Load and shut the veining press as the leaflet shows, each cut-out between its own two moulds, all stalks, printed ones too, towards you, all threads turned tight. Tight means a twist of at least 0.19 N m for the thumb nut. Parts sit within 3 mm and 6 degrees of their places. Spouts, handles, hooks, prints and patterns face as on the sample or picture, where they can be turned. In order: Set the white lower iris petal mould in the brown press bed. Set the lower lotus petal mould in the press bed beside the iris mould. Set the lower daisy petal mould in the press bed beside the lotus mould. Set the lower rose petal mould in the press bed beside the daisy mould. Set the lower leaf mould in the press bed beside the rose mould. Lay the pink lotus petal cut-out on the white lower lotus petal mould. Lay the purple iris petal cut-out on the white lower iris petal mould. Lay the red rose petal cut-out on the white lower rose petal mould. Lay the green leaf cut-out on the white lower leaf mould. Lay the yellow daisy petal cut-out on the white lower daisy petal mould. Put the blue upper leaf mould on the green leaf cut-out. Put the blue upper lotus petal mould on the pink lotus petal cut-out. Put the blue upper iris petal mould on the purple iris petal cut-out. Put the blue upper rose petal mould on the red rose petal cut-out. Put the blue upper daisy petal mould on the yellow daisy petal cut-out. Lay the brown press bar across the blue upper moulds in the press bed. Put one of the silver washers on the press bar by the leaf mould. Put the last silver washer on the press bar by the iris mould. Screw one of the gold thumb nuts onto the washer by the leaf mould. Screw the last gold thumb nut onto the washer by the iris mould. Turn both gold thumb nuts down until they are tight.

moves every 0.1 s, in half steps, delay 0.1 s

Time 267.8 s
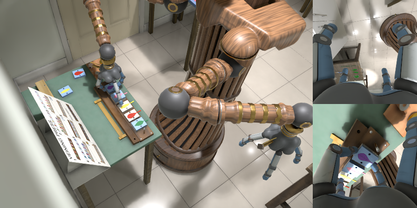C556 R450833499500600500588500547066t500458679i637500665m500544679r364500665e428721592 L625761368500600500405500532195t500610679i610500679m500390679r390500679e524696381

Rt500499500m500502500
Rt500498500m500503500
Rt500497500m500503500
Rt500495500i504500497m500503500r496500497
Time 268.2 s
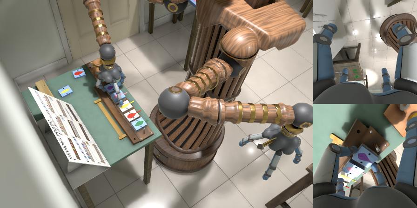C556 R450833499500600500588500547070t500456679i637500665m500546679r364500665e428721592 L625761368500600500405500532195t500610679i610500679m500390679r390500679e524696381

Ri506500495r493500495
Ri507500494r492500494
Rt500500499i505500495m500500499
R499492504i504500497r497500497
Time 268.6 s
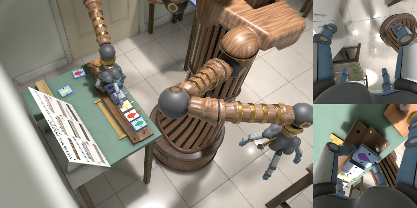C556 R450833499500600500588500547077t500452679i643500660m500548679r357500660e428721592 L625761368500600500405500532195t500610679i610500679m500390679r390500679e524696381

R496482509
R482480529500498500500e510476533
R461488560500496502500r499500499e520474559
R438496580500494500500e529480580
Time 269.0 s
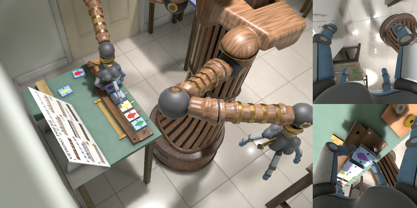C556 R447830504500600500588500548076t500452678i646500658m500548678r355500658e430717599 L625761367500600500405500532195t500610679i610500679m500390679r390500679e524696381

R421500586498494500500e534486585
R407500577500494500500e531490571
R398500567500494500500e524496550
R391502554500494500500e516502535
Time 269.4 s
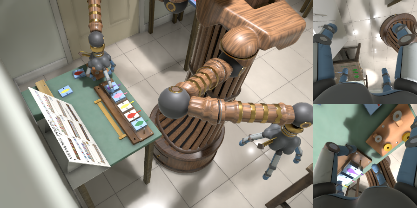C556 R429831521500600500585500552076t500452678i646500658m500548678r355500657e437714616 L626761368500600500405500532195t500610679i610500679m500390679r390500679e524696381

R387504543500496502500e506512515
R395508533500496502500e499518502
R411510523500496502500e491522490
R433512513e491520490
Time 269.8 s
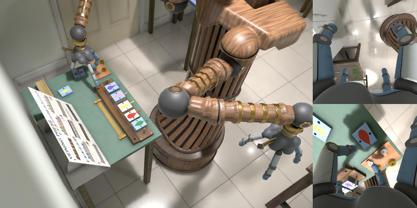C556 R405832530501600499583500555076t500452678i646500658m500548678r355500657e438717618 L625761368500600500405500532195t500610679i610500679m500390679r390500679e524696381

R459514507
R480512503
hold
R500498500
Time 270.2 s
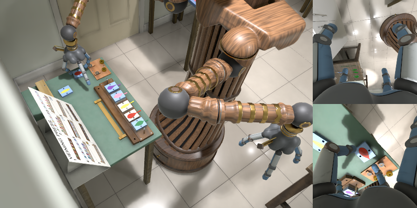C556 R397835531500600500583500556076t500452678i646500658m500548678r355500657e437720617 L625761368500600500405500532195t500610679i610500679m500390679r390500679e524696381

hold
hold
R502510500
R502522500500498500500
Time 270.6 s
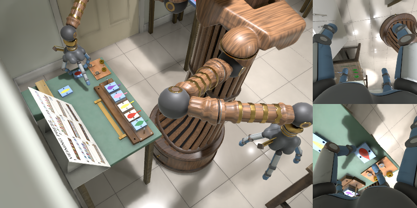C556 R397835531500600500583500556076t500452678i646500658m500548678r355500657e437720617 L625761368500600500405500532195t500610679i610500679m500390679r390500679e524696381

R502526501
R502524501
R502520500
R502514500
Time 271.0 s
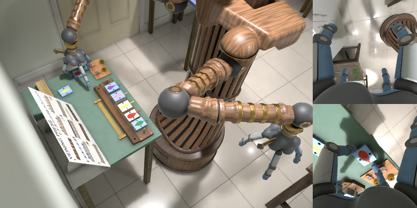C556 R397841531500600500582500557076t500452678i646500658m500548678r355500657e436724616 L625761368500600500405500532195t500610679i610500679m500390679r390500679e524696381

hold
hold
hold
Rt500504500m500496500
hold
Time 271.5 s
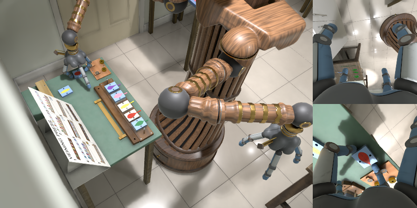C556 R397842531500600500583500556076t500453678i646500658m500548678r355500657e436725616 L625761368500600500405500532195t500610679i610500679m500390679r390500679e524696381

Rt500504500m500496500
Rt500504500m500496500
Rt500504500m500496500
Rt500499500m501500500
Rt500501499i498500501m500498499r502500502
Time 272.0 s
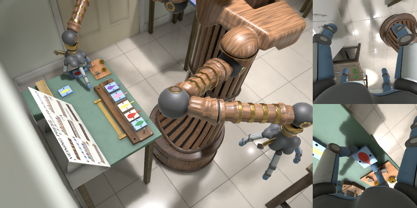C556 R397842531500600500583500556066t500458679i646500658m500543679r355500657e436725616 L625761368500600500405500532195t500610679i610500679m500390679r390500679e524696381

R502500501i497500503r503500503
R502492501t500503499i495500504m500497499r504500504e496494491
R502478500i494500505r505500505e499486496
R502468500t500502500i496500503r506500505e502482500
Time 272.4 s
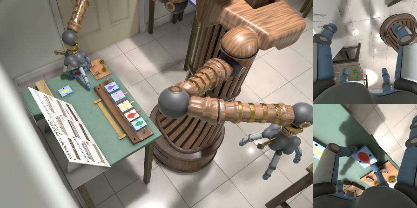C556 R397841531500600500583500556066t500458678i642500661m500543678r358500661e436723616 L625761368500600500405500532195t500610679i610500679m500390679r390500679e524696381

R502468501i496500503r503500502e502482500
R502476501
R500488500r501500501
hold
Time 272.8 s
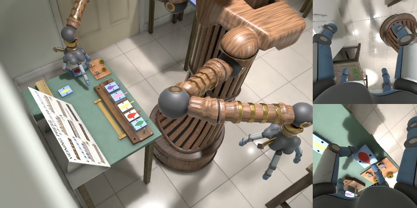C556 R397836531500600500582500557066t500458679i637500665m500543678r362500664e437720617 L625761368500600500405500532195t500610679i610500679m500390679r390500679e524696381

hold
Rr500500499
R506488499
R511472493r500500499
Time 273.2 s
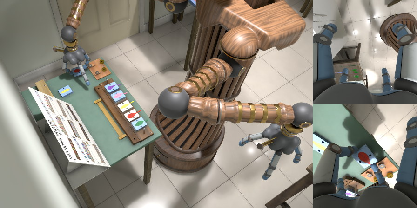C556 R397836531500600500583500557066t500458679i637500665m500543678r363500665e437719617 L625761368500600500405500532195t500610679i610500679m500390679r390500679e524696381

R526458480
R552450457500498500500e492470475
R572452436500496500500e487466462
R587462423500494500500e482476451
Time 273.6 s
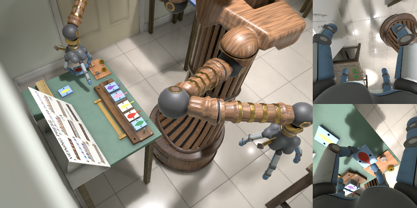C556 R404826524499600500582501557066t500458679i637500665m500543678r363500664e436712613 L625761368500600500405500532195t500610679i610500679m500390679r390500679e524695381

R594474419e479488443
R594480417500496500500e476492432
R594488419500494498500e475498426
R596492418500494498500e475502418
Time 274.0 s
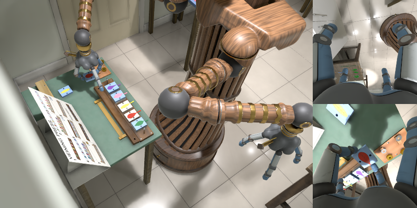C556 R424822506499600500580501560066t500458679i637500665m500543678r363500664e432710600 L625761368500600500405500532195t500610679i610500679m500390679r390500679e524696381

R596492416500496498500e475506411
R596494416500496498500e478510405
R596496416500494500500e481512400
R596500418500494500500e486514394
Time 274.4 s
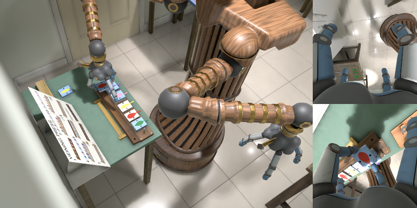C556 R445820488499600500578500563066t500458679i637500665m500543678r363500664e427710579 L625761368500600500405500532195t500610679i610500679m500390679r390500679e524696381

R596502418500496498500e491516391
R596504418500496498500e497518388
R592510419498494499500m499497499r500500501e504524384
R589516422498494500500e509530387
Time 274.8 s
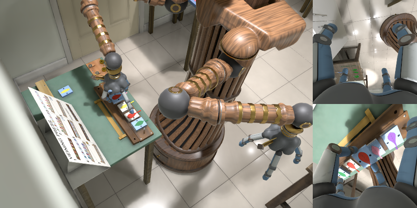C556 R465821469500600501576500566066t500458679i637500665m500543678r363500664e426714554 L625761367500600500405500532195t500610679i610500679m500390679r390500679e524696381

R579522435e512532401
R561530451500498498500e512534425
R536530471498498499500
R518526490
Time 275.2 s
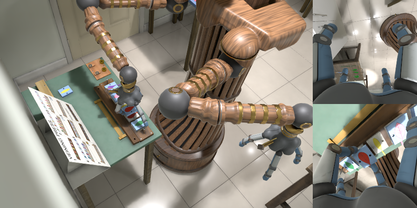C556 R481827455500600501574499567066t500458679i637500665m499543678r363500665e429720536 L626761367500600500405500532195t500610679i610500679m500390679r390500679e524696381

R504516499
R500506502
hold
hold
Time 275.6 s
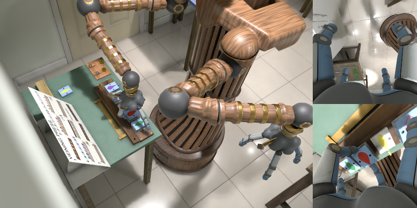C556 R482830454500600500574500568066t500458679i637500665m499543678r363500665e429722535 L625761368500600500405500532195t500610679i610500679m500390679r390500679e524696381

R501500504500498500500
R501502504
R499508504500498500500
R500510502
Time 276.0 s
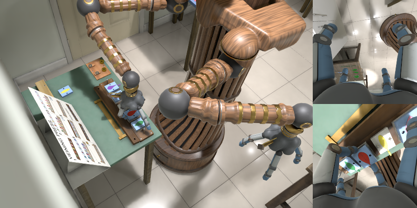C556 R482831454500600500573500568066t500458679i637500665m499543678r363500665e429722535 L626761367500600500405500532195t500610679i610500679m500390679r390500679e524696381

R500506502
hold
hold
hold
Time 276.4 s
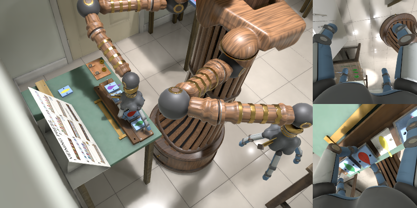C556 R482832454500600500573500569066t500458679i637500665m499543678r363500665e429723535 L625761367500600500405500532195t500610679i610500679m500390679r390500679e524696381

hold
Rt500503499m501498500
R501500504
hold
R501498504
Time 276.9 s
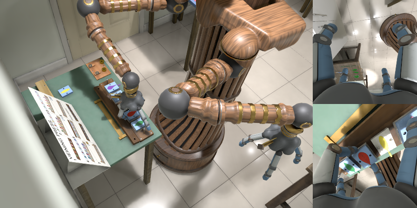C556 R481833454500600500573500569066t500458679i637500665m500543679r363500665e429723535 L625761367500600500405500532195t500610679i610500679m500390679r390500679e524696381

hold
hold
R500502502
R500506502
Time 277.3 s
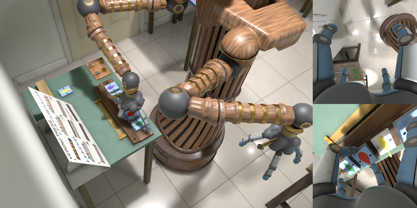C556 R481832455500600500573500569066t500458679i637500665m500543679r363500665e429723535 L626761367500600500405500532195t500610679i610500679m500390679r390500679e524696381

hold
hold
hold
Rt500501500m500498500
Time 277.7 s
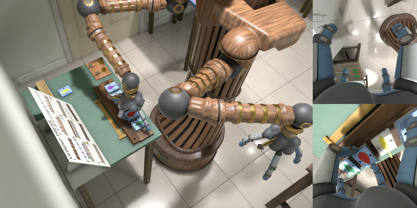C556 R481833454500600500573500569066t500458679i637500665m500544679r363500665e429724535 L625761367500600500405500532195t500610679i610500679m500390679r390500679e524696381

Rt500499500m499500500
Rm500501500
Rt500498500m500502500
Rt500498500m500503500
